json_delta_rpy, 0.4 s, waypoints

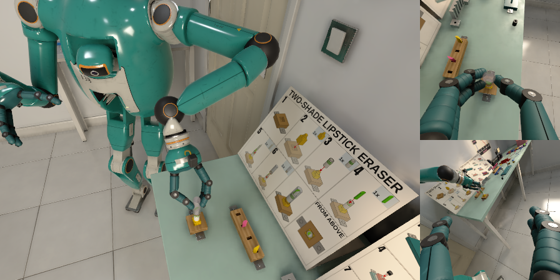R 391 -47 215, 33 89 -32, 80 -44 -41, 126, tips 0 -75 146, 12 74 147, -12 74 147. L 489 425 111, 50 38 -77, 60 -80 -1, 11, tips 0 14 145, 12 -14 147, -12 -15 146. Base. Camera 794 500 615, -73 -11 -68, -18 98 4

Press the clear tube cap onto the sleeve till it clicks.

{"right": {"position": {"x": 0.0, "y": 0.0, "z": -0.2}}, "left": {"position": {"x": 0.3, "y": -0.1, "z": -17.0}, "grip": 0.00, "thumb": {"thumb_x": 0.0, "thumb_y": -15.4, "thumb_z": -6.4}, "index": {"index_x": 0.0, "index_y": 13.8, "index_z": -5.1}, "middle": {"middle_x": 0.0, "middle_y": 13.0, "middle_z": -5.0}}, "base": {"forward": 0.1, "left": 0.0, "turn_left": 0.0}}
